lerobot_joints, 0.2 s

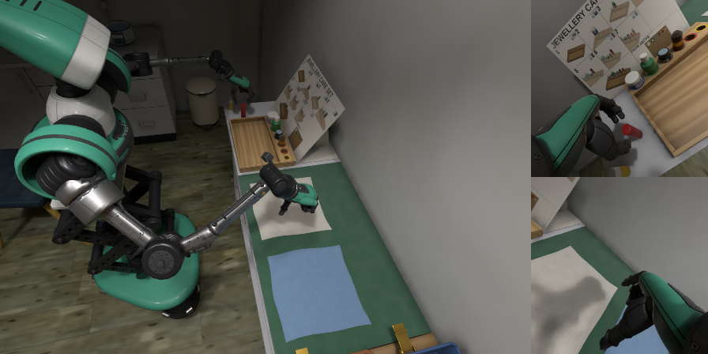R joints 49 36 -22 91 39 -81 13, 619 -273 133, 0 -1 -100, 99 11 0, 72, tips 15 -12 123, 15 105 124, 6 44 75, -10 40 66, -22 39 60. L joints 30 65 -20 101 59 -63 16, 546 380 93, 0 0 -100, -100 8 0, 38, tips 15 -20 124, 24 -73 125, 6 -73 125, -10 -41 66, -21 -39 60. Torso joints 242. Base. Camera 373 -729 863, 18 62 -76, 98 -22 5
{"right_j1.pos": 48.7, "right_j2.pos": 36.3, "right_j3.pos": -22.2, "right_j4.pos": 91.2, "right_j5.pos": 38.8, "right_j6.pos": -81.0, "right_j7.pos": 12.6, "right_grip.pos": 75, "right_thumb_x.pos": 15.1, "right_thumb_y.pos": -12.3, "right_thumb_z.pos": 123.0, "right_index_x.pos": 15.2, "right_index_y.pos": 105.5, "right_index_z.pos": 123.7, "right_middle_x.pos": 6.1, "right_middle_y.pos": 43.8, "right_middle_z.pos": 74.6, "right_ring_x.pos": -10.4, "right_ring_y.pos": 40.4, "right_ring_z.pos": 65.7, "right_little_x.pos": -21.7, "right_little_y.pos": 39.3, "right_little_z.pos": 59.9, "left_j1.pos": 30.3, "left_j2.pos": 64.7, "left_j3.pos": -19.8, "left_j4.pos": 100.9, "left_j5.pos": 58.6, "left_j6.pos": -63.1, "left_j7.pos": 15.6, "left_grip.pos": 40, "left_thumb_x.pos": 14.6, "left_thumb_y.pos": -19.9, "left_thumb_z.pos": 124.2, "left_index_x.pos": 24.0, "left_index_y.pos": -73.0, "left_index_z.pos": 124.9, "left_middle_x.pos": 5.8, "left_middle_y.pos": -73.2, "left_middle_z.pos": 125.3, "left_ring_x.pos": -10.0, "left_ring_y.pos": -40.5, "left_ring_z.pos": 65.8, "left_little_x.pos": -21.5, "left_little_y.pos": -38.7, "left_little_z.pos": 59.7, "t1.pos": 241.6, "forward.pos": 0.0, "left.pos": 0.0, "turn_left.pos": 0.0}

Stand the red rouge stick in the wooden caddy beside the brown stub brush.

{"right_j1.pos": 48.8, "right_j2.pos": 36.2, "right_j3.pos": -22.3, "right_j4.pos": 91.1, "right_j5.pos": 38.8, "right_j6.pos": -81.0, "right_j7.pos": 12.6, "right_grip.pos": 75, "right_thumb_x.pos": 14.9, "right_thumb_y.pos": -12.0, "right_thumb_z.pos": 123.1, "right_index_x.pos": 15.5, "right_index_y.pos": 105.7, "right_index_z.pos": 124.2, "right_middle_x.pos": 6.2, "right_middle_y.pos": 43.3, "right_middle_z.pos": 74.5, "right_ring_x.pos": -10.4, "right_ring_y.pos": 40.4, "right_ring_z.pos": 65.6, "right_little_x.pos": -21.3, "right_little_y.pos": 39.5, "right_little_z.pos": 59.9, "left_j1.pos": 30.0, "left_j2.pos": 63.3, "left_j3.pos": -20.8, "left_j4.pos": 99.3, "left_j5.pos": 57.4, "left_j6.pos": -61.6, "left_j7.pos": 15.0, "left_grip.pos": 39, "left_thumb_x.pos": 14.7, "left_thumb_y.pos": -20.6, "left_thumb_z.pos": 124.2, "left_index_x.pos": 24.0, "left_index_y.pos": -73.1, "left_index_z.pos": 124.9, "left_middle_x.pos": 5.8, "left_middle_y.pos": -73.0, "left_middle_z.pos": 125.3, "left_ring_x.pos": -10.0, "left_ring_y.pos": -40.6, "left_ring_z.pos": 65.6, "left_little_x.pos": -21.1, "left_little_y.pos": -39.1, "left_little_z.pos": 59.4, "t1.pos": 241.6, "forward.pos": -0.1, "left.pos": 0.2, "turn_left.pos": 0.0}
